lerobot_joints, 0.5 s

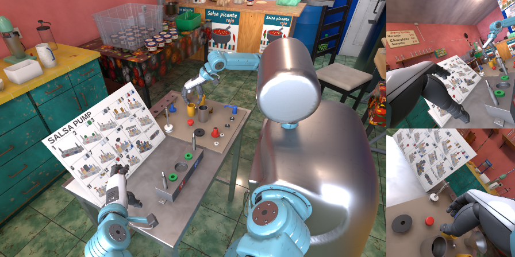R joints 98 79 -75 118 80 -67 25, 503 -341 142, 0 0 -100, 97 26 0, 32, tips 15 23 125, 21 70 126, 4 71 125. L joints 62 78 -51 120 127 -28 -25, 488 194 176, 15 -62 -77, -64 53 -56, 96, tips 15 12 123, 21 -106 124, 4 -106 125. Torso joints 225. Base. Camera 153 509 730, 30 -71 -63, -93 -36 -3
{"right_j1.pos": 97.8, "right_j2.pos": 79.2, "right_j3.pos": -74.9, "right_j4.pos": 117.6, "right_j5.pos": 79.8, "right_j6.pos": -66.7, "right_j7.pos": 25.4, "right_grip.pos": 33, "right_thumb_x.pos": 15.2, "right_thumb_y.pos": 23.4, "right_thumb_z.pos": 124.5, "right_index_x.pos": 21.3, "right_index_y.pos": 70.4, "right_index_z.pos": 125.5, "right_middle_x.pos": 4.4, "right_middle_y.pos": 70.6, "right_middle_z.pos": 124.9, "left_j1.pos": 62.5, "left_j2.pos": 78.1, "left_j3.pos": -50.6, "left_j4.pos": 119.9, "left_j5.pos": 126.5, "left_j6.pos": -28.1, "left_j7.pos": -25.2, "left_grip.pos": 100, "left_thumb_x.pos": 15.2, "left_thumb_y.pos": 12.0, "left_thumb_z.pos": 123.1, "left_index_x.pos": 21.2, "left_index_y.pos": -105.7, "left_index_z.pos": 124.2, "left_middle_x.pos": 4.1, "left_middle_y.pos": -106.2, "left_middle_z.pos": 125.3, "t1.pos": 224.9, "forward.pos": 0.0, "left.pos": 0.0, "turn_left.pos": 0.0}

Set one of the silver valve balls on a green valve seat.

{"right_j1.pos": 90.4, "right_j2.pos": 81.5, "right_j3.pos": -75.4, "right_j4.pos": 95.4, "right_j5.pos": 92.1, "right_j6.pos": -56.9, "right_j7.pos": -5.2, "right_grip.pos": 34, "right_thumb_x.pos": 15.4, "right_thumb_y.pos": 23.0, "right_thumb_z.pos": 124.6, "right_index_x.pos": 21.3, "right_index_y.pos": 70.0, "right_index_z.pos": 125.9, "right_middle_x.pos": 4.3, "right_middle_y.pos": 70.6, "right_middle_z.pos": 125.0, "left_j1.pos": 62.5, "left_j2.pos": 78.1, "left_j3.pos": -50.6, "left_j4.pos": 119.8, "left_j5.pos": 126.5, "left_j6.pos": -28.1, "left_j7.pos": -25.2, "left_grip.pos": 100, "left_thumb_x.pos": 15.2, "left_thumb_y.pos": 12.0, "left_thumb_z.pos": 123.1, "left_index_x.pos": 21.2, "left_index_y.pos": -105.7, "left_index_z.pos": 124.2, "left_middle_x.pos": 4.1, "left_middle_y.pos": -106.2, "left_middle_z.pos": 125.3, "t1.pos": 224.9, "forward.pos": 0.0, "left.pos": -0.1, "turn_left.pos": 0.0}
